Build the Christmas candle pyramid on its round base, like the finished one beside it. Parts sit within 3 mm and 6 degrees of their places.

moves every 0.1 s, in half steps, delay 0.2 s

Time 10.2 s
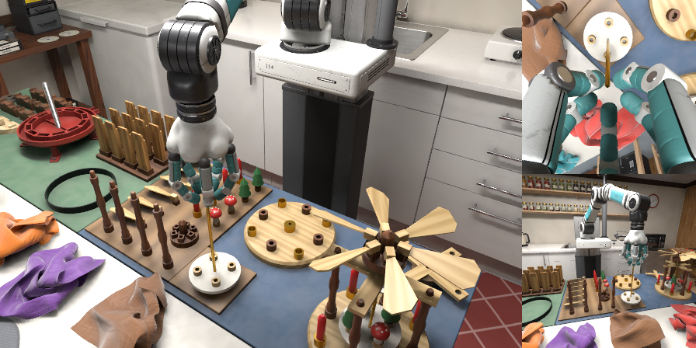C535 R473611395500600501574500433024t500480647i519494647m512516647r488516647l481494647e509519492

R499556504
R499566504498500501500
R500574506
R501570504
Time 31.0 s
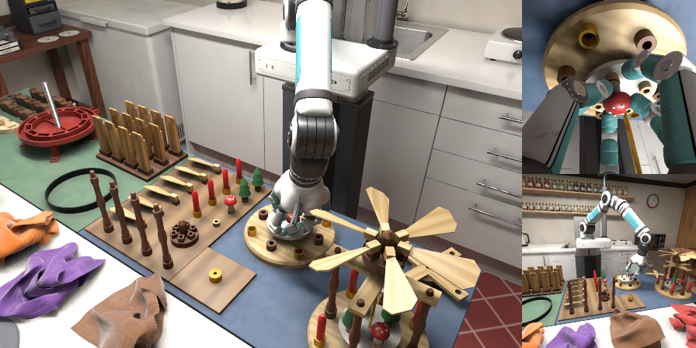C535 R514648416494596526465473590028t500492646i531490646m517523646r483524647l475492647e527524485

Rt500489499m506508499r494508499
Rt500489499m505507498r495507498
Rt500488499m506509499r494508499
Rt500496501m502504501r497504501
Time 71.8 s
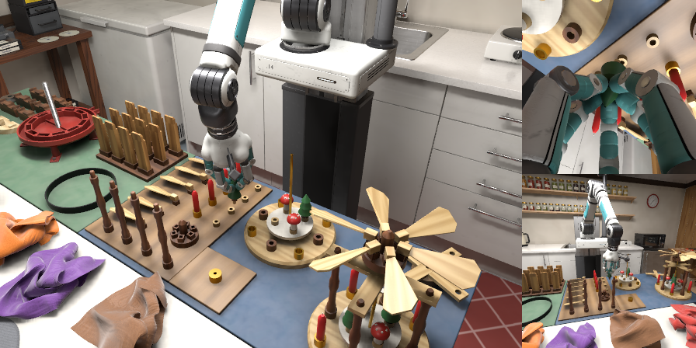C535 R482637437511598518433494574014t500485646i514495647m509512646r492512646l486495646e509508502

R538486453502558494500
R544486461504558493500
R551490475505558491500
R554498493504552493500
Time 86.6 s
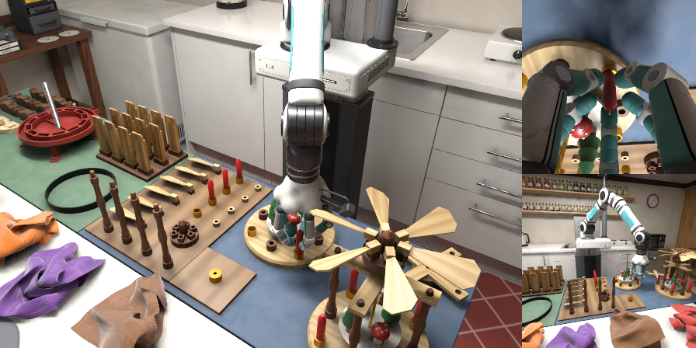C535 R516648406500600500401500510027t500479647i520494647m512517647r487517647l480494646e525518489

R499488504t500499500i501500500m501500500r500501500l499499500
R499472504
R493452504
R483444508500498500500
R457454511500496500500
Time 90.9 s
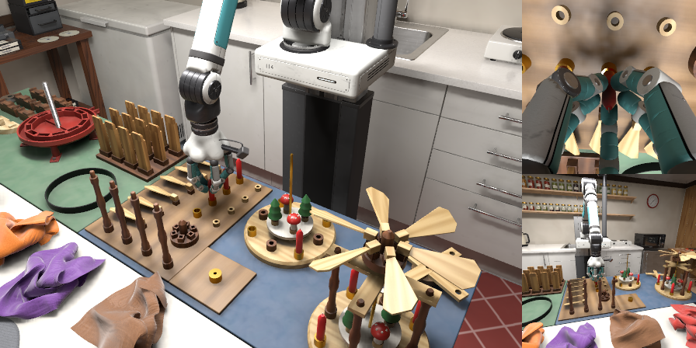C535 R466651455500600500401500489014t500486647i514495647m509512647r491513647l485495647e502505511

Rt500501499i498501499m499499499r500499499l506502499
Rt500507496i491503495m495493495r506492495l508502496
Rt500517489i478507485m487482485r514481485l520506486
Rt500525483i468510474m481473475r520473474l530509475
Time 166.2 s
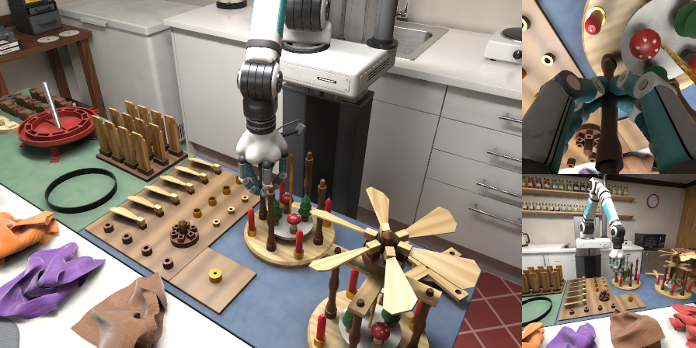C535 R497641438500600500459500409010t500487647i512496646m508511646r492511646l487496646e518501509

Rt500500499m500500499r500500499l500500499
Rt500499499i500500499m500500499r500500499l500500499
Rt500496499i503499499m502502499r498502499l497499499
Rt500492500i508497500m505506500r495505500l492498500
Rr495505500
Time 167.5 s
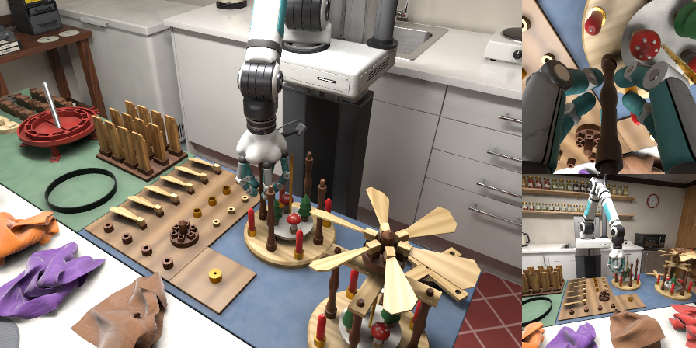C535 R497641438500600500459500409028t500478647i521493647m513518647r487518647l479493646e518501509

R499414502
R499402502
R501406504
R501428502
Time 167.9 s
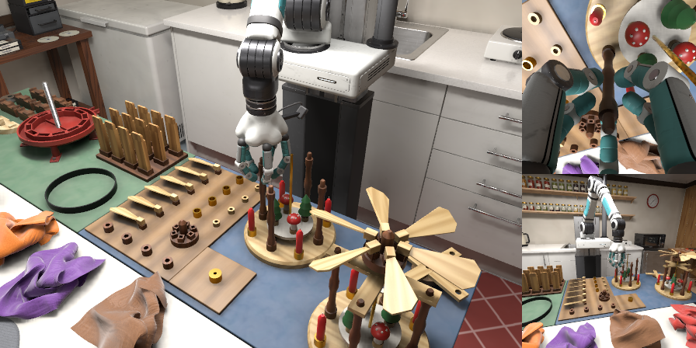C535 R497626438500600500459500409028t500478647i521493647m513518647r487518647l479493646e521494519

R501454502500500500500
R499478502
hold
hold
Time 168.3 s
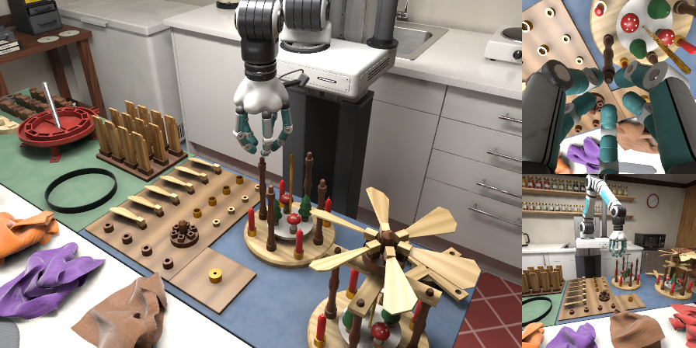C535 R497612438500600499459500409028t500478647i521493647m513518647r487518647l479493646e523492525

hold
Rt500490500i506498499m504505499r496505499l494498499
Ri511497503l489496503
R501500504i514496504m504506500r496506500l486495504
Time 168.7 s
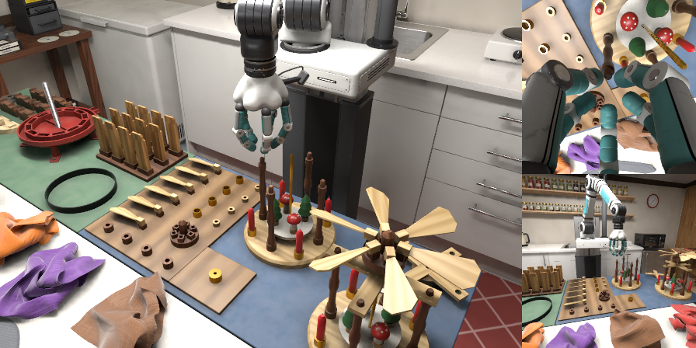C535 R497612438500600500459500409029t500477647i521493647m513518647r487518647l479493646e523491525

Ri514495504m504505501r496506501l486495504
Ri514495503l486495503
Ri514495502l486495502
Ri515495501l485495501
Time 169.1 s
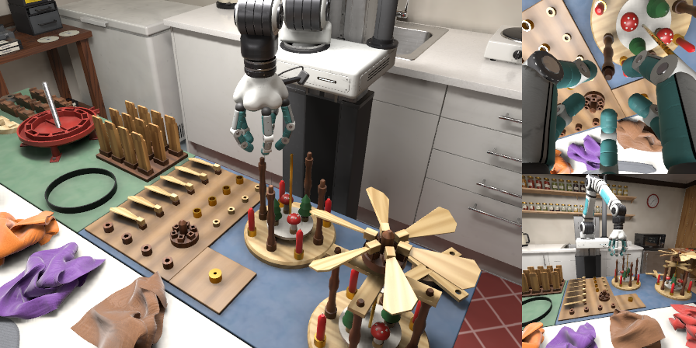C535 R497612438500600500459500409046t500468647i537488650m518525646r482525647l463488650e523491525

Ri515495501m500501500l485495501
Ri515495500l485495500
Ri515495499l485495499
Ri515495498l485495498
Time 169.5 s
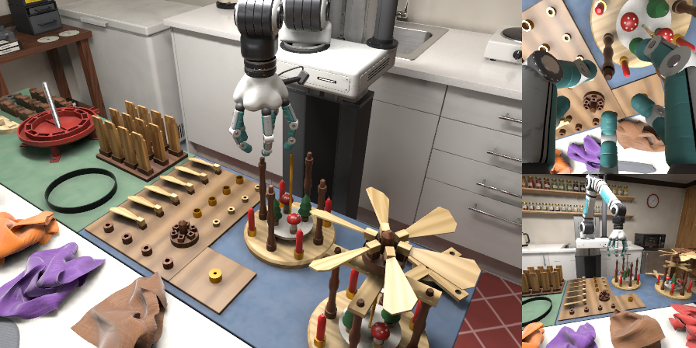C535 R497612438500600500459500409049t500468647i555482652m519526647r481526647l445482652e523491525

Ri515495497l485495497
R501498504i519494495l481494495
R503486503i519494494l481494494
R510476501500502500500i519494493l481494493
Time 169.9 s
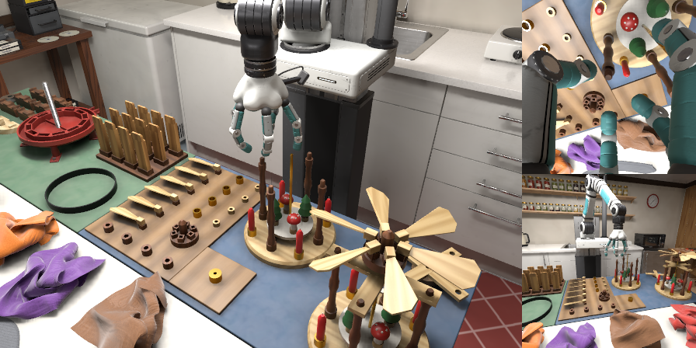C535 R497612438500600500459500409049t500468647i573476650m519526647r481526647l427476650e523491525

R531470492500508500500i518494491l482494491
R555470482500514500500i515495491l483495490
R579480471500516500500i512496492l486496491
R595494465500518500500i511496491l488496490
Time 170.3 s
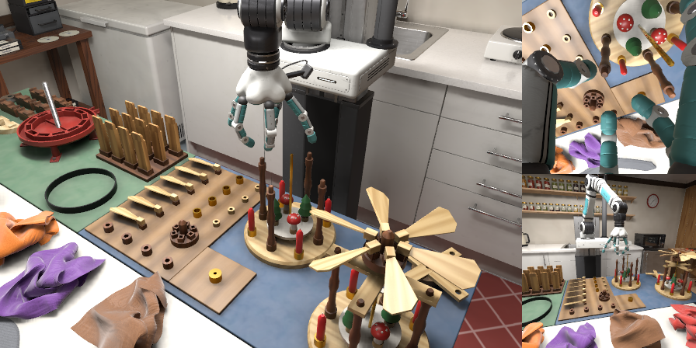C535 R502607436500600500456500410049t500468647i596469642m519526647r481526647l404469641e525490527

R602502465500518500500i510497492l492497493
R600502464498518499500i507498494l495498495
R595510465498518499500
R592524468501518498500
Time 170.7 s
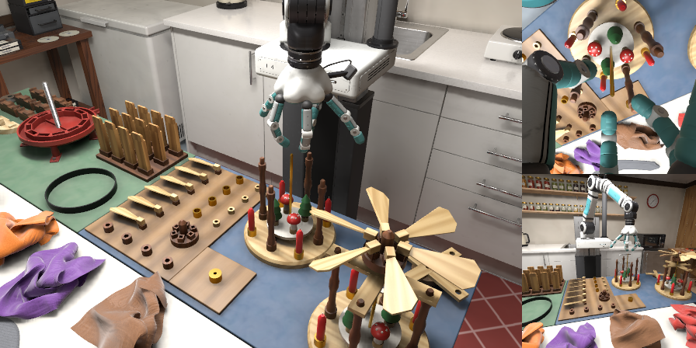C535 R522605428499600500444500417049t500468647i609464632m519526647r481526647l390464631e531492522

R584546470501518498500
R574564473498518499500
R569576476498518499500
R569580478499518498500
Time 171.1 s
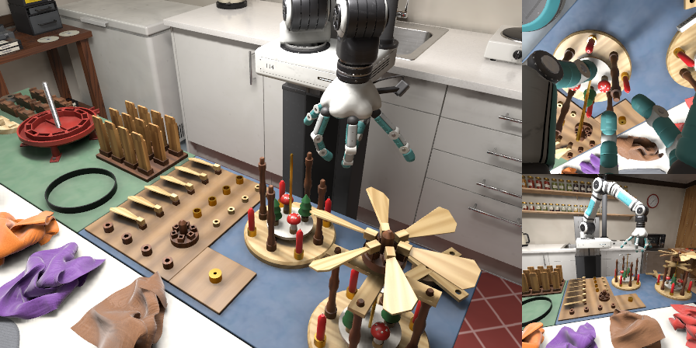C535 R539610421500600500434500425049t500468647i612464630m519526647r481526647l388464629e535496515

R567580477499518498500
R567580477498518499500
R567580477500518500500
R567580477500518500500
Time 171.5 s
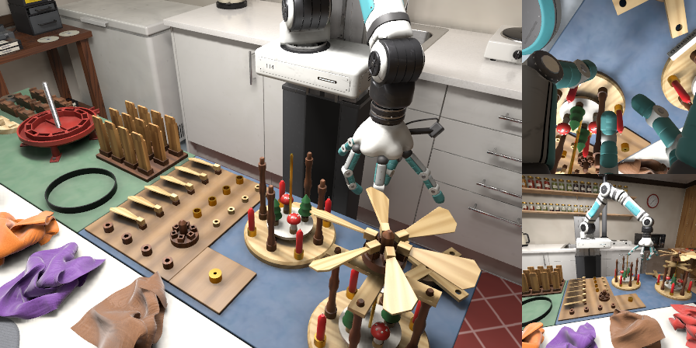C535 R556629414500600500423500436049t500468647i612464630m519526647r481526647l388464629e544508500

R562576478498516499500
R552570484498514499500
R534552491498510499500
R516534496
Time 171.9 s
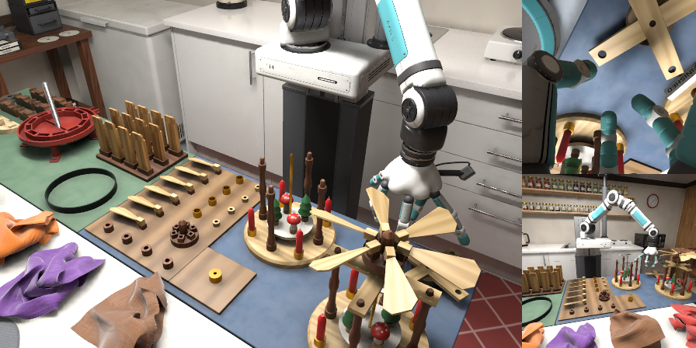C535 R570647409499600501416500446049t500468647i612464630m519526647r481526647l388464629e552521489

R504514501
R501504504
hold
hold
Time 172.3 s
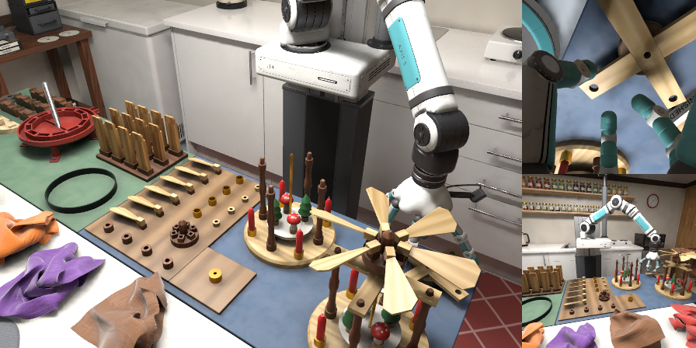C535 R573653407500600500414500449049t500468647i612464630m519526647r481526647l388464629e553524487

R499514504
R499526504
R499534504
R499532502
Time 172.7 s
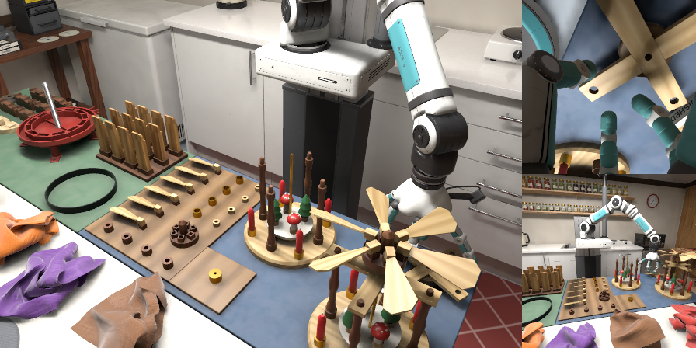C535 R573656407500600500414500449049t500468647i612464629m519526647r481526647l388464629e553526487

R499526504
R501516504
R501508504
hold
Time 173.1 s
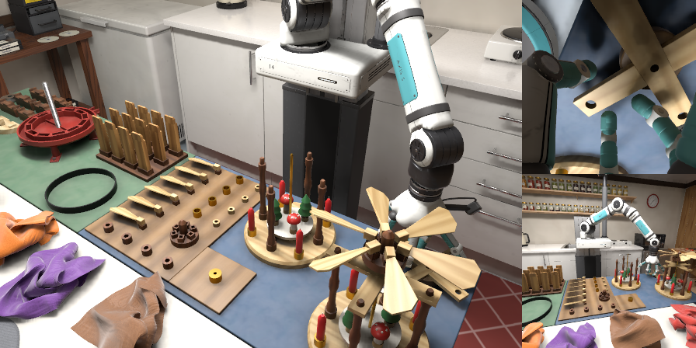C535 R573661407500600500414500449049t500468647i612464629m519526647r481526647l388464629e554529485

hold
Rt500510500m495493501r506492500
Rt500515500r505493501
Rt500514500m494492500r506492500
Rm496494499r504495499
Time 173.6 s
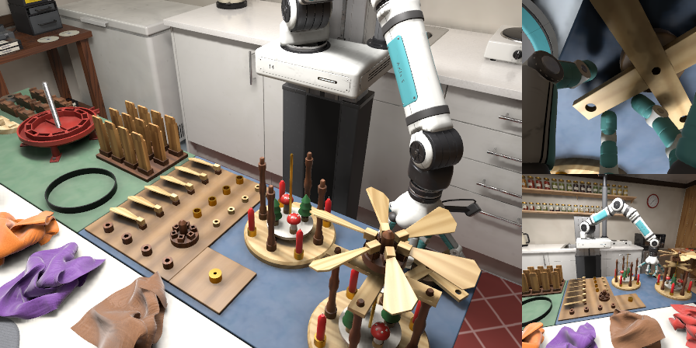C535 R573662407500600500414500449041t500473647i612464629m517524648r483523647l388464629e554529485

Rt500505499m497495499r504495499
Rt500507497m495492497r505493497
Rt500510496m494490495r506490496
Rt500512494m493488494r506489495
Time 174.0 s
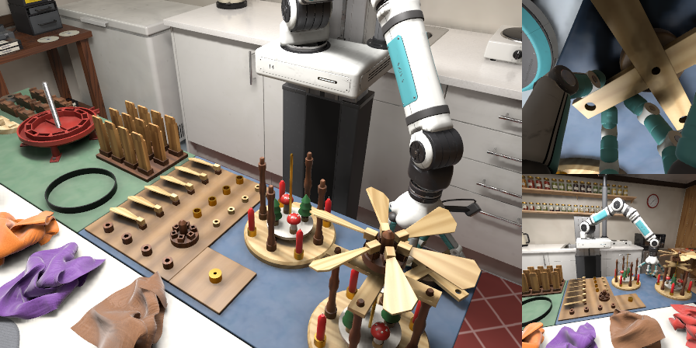C535 R573662407500600500414500449028t500481648i612464629m514519648r487519648l388464629e554529485

Rt500515492m494487492r506488493
Rt500517490m494486492r505487493
Rt500519488m495486492r504487493
hold
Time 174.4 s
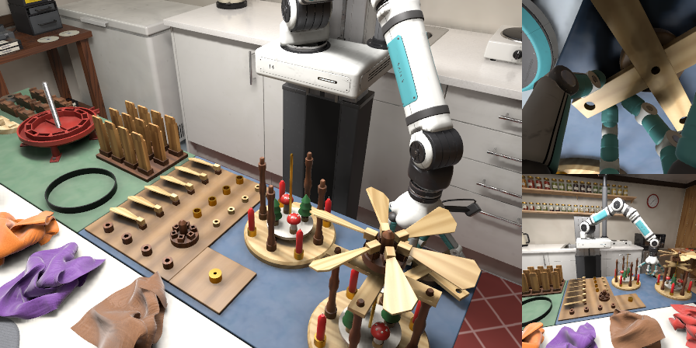C535 R573662407500600500414500449024t500481648i612464629m511517647r489517647l388464629e554529485

R499498504
R499490504
R496480505
R487464509500498500500
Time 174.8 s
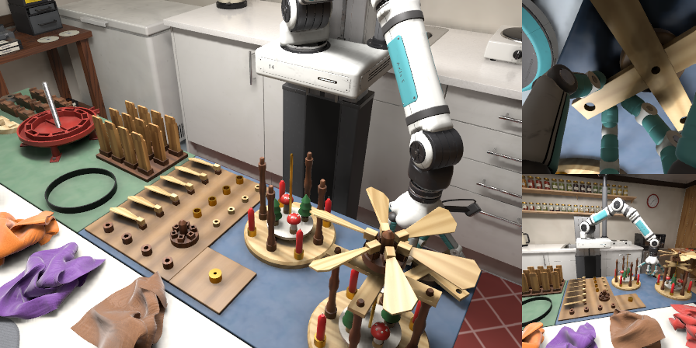C535 R573662407500600500414500449024t500481647i612464629m511518647r489517647l388464629e554529485

R473448513500496500500
R455432520498492499500
R438426528498488499500
R429424532500486500500
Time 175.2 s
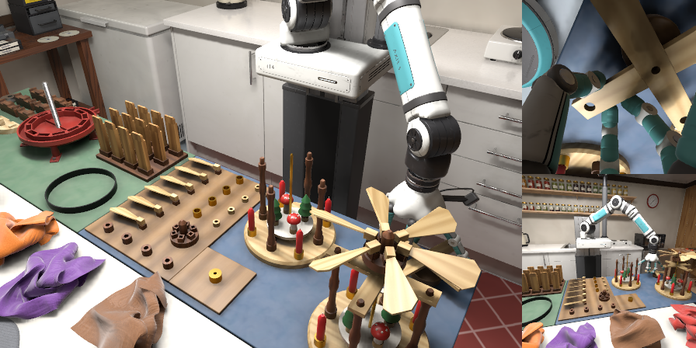C535 R569652409500600500415500447024t500481647i612464629m511518647r489517647l388464629e550520490

R426424533500486500500
R427422531499486502500
R427422531499486502500
R427424531502486501500
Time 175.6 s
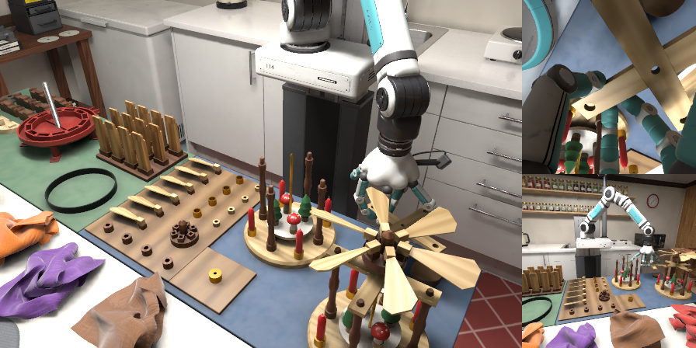C535 R555638414501600499420500439024t500481647i612464629m511518647r489517647l388464629e543510498

R427424531502488501500
R426424533499488502500
R426424533499486502500
R424432532499486502500
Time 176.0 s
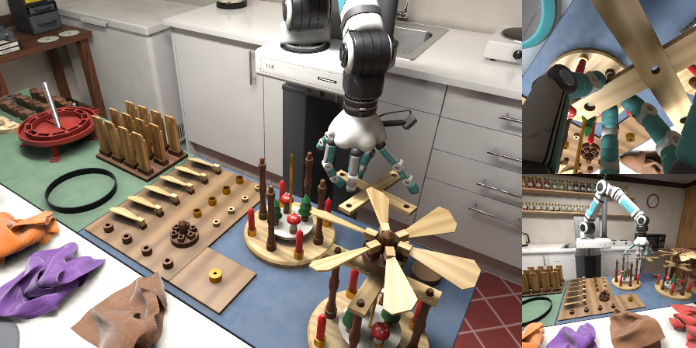C535 R539621420501600499427500432024t500481647i612464630m511518647r489517647l388464629e536499510

R419444535500486500500
R410466537500486500500
R406486540499488502500
R415504536499490502500
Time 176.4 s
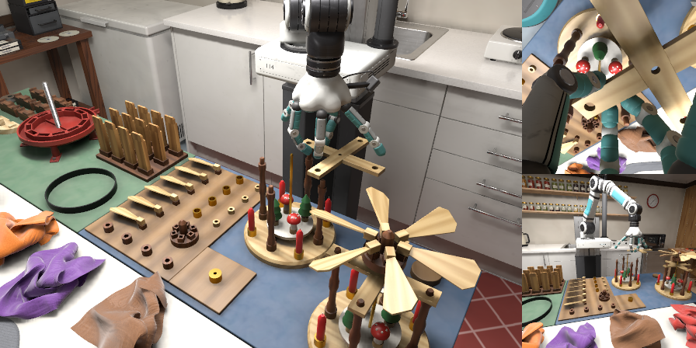C535 R520605428501600498436499423024t500481647i612464629m511518647r489517647l388464629e528491524

R431514530500490500500
R459520520
R483520510501498502500
R496512505
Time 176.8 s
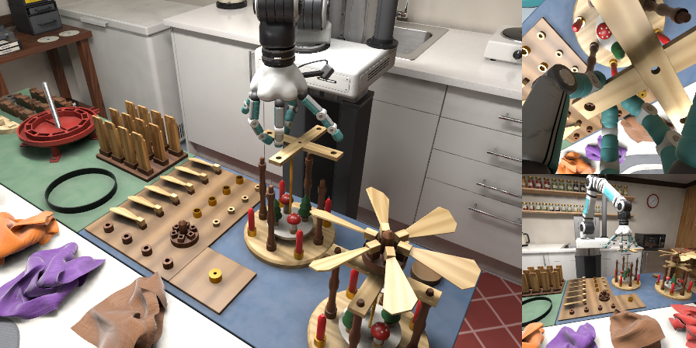C535 R504606434501600497442498419024t500481647i612464629m511518647r489517647l388464629e525491527

hold
hold
hold
hold
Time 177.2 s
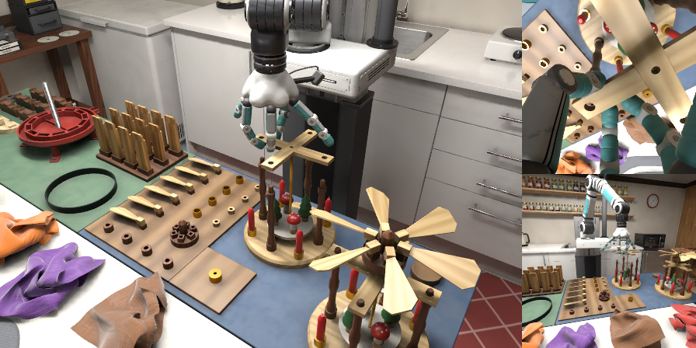C535 R502609435500600498443498418024t500481647i612464629m511518647r489517647l388464629e524491526

R501500502
hold
hold
R501500504498500499500
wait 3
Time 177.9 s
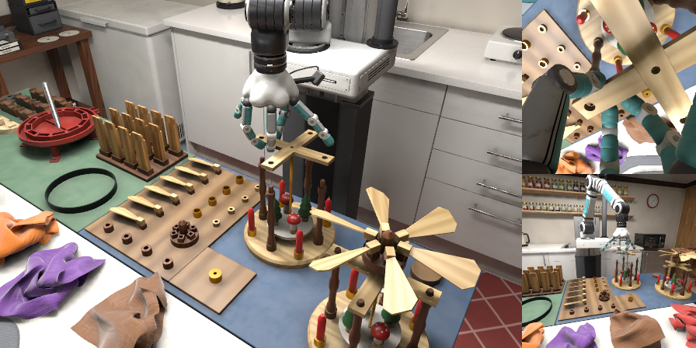C535 R502609435500600497442498418024t500481647i612464629m511518647r489517647l388464629e524491526

R501500502504500499500
R501502502506500500500
R500504500
R501502502502500501500
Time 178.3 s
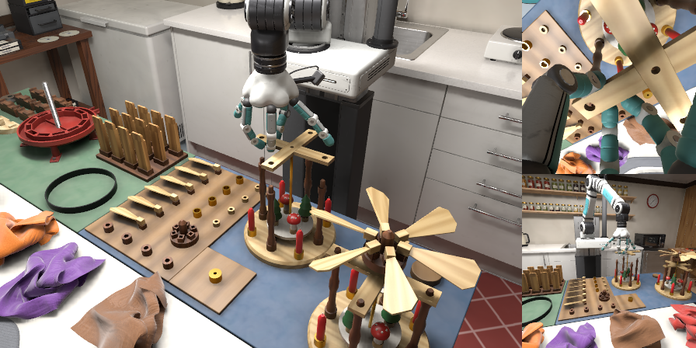C535 R502609434500600500443500418024t500481647i612464629m511518647r489517647l388464629e524492524

R501502504502500501500
R501504504
R499506504
R499506504
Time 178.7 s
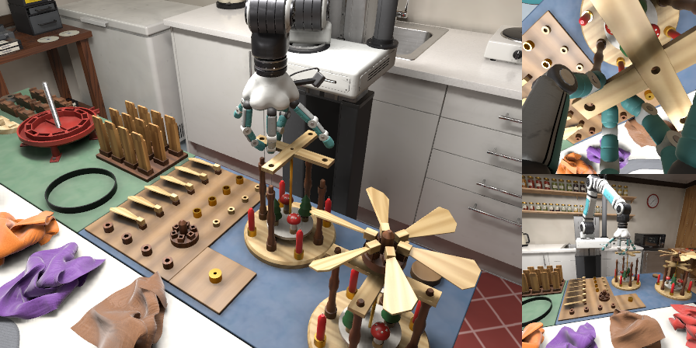C535 R502610434500600502443501418024t500481647i612464629m511518647r489517647l388464629e524492523

R501506504
R501506504
hold
hold
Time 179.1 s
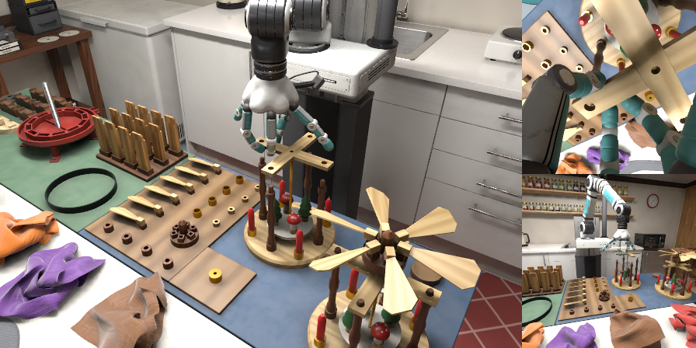C535 R502611434500600501443501418024t500481647i612464629m511518647r489517647l388464629e524492523

hold
R501506504
R501514502
R501522502
R501526504
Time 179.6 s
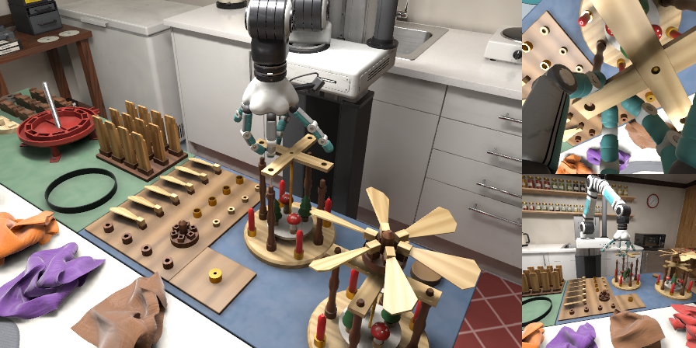C535 R502612434500600501443501418024t500481647i612464629m511518647r489517647l388464629e524493522

R501522504
R501516504
hold
hold
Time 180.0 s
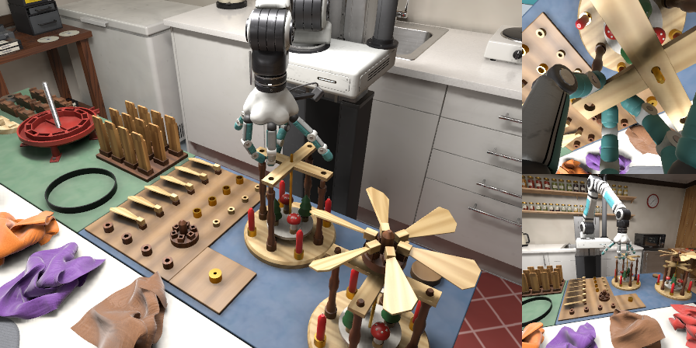C535 R502617434500600502443501418024t500481647i612464629m511518647r489517647l388464629e523494520

R501500504
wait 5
R499500502501502498500
R499502502
R499504504500500500500
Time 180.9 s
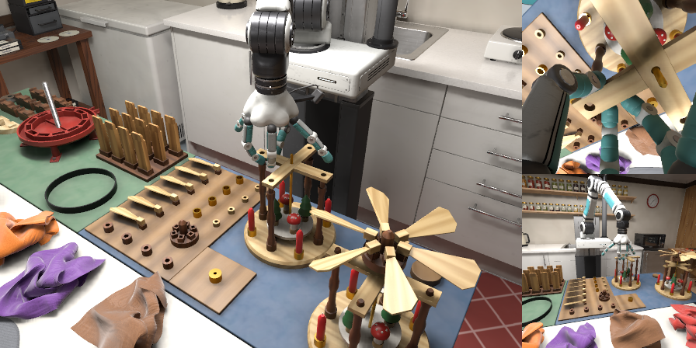C535 R502618434500600502442501418024t500481647i612464629m511518647r489517647l388464629e523494519

R501504504
R501506504
R501506504
R501506504
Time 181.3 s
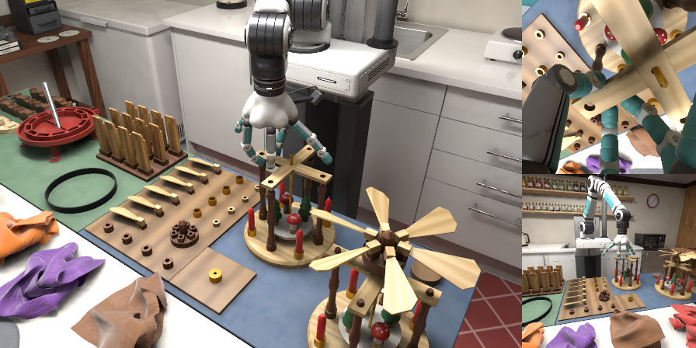C535 R502619434500600502442502418024t500481647i612464629m511518647r489517647l388464629e523495518

R501506504
R501508504
R501510502
R501512502
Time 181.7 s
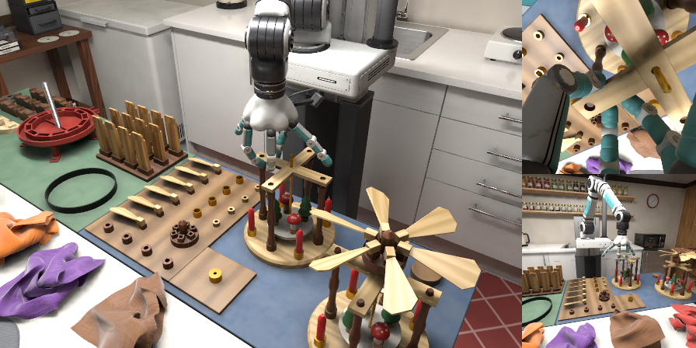C535 R502621434500600502442502418024t500481647i612464629m511518647r489517647l388464629e523495518

R499510502
R499506504
hold
hold
